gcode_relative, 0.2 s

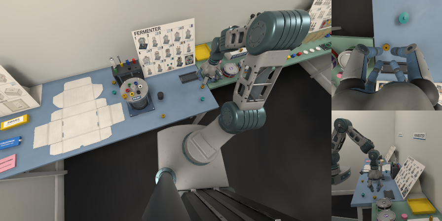R 497 -134 88, -1 0 -100, 44 90 0, 36, tips 0 -27 158, 27 0 157, 0 27 157, -28 0 158. Base. Camera -1 159 757, 40 -2 -92, -6 -100 0

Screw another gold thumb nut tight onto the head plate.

G91 G1 X0.7 Y-1.1 Z-7.0 A0.4 B-0.1 C1.1 S35.7
